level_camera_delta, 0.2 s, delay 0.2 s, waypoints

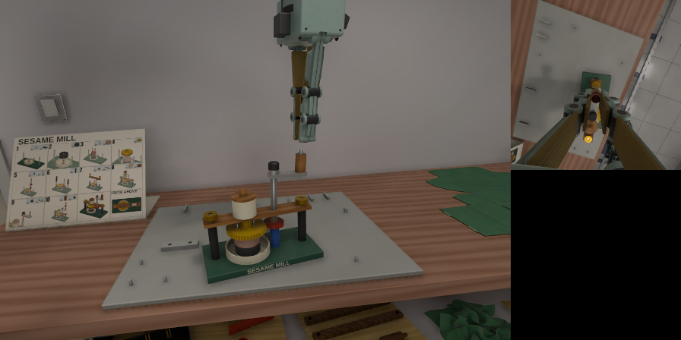R 93 94 556, -4 100 -1, 27 0 -96, 15. Base. Camera 372, -2 30 95, 100 6 0

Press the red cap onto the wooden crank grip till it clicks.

R493516497500500500497 B500499500
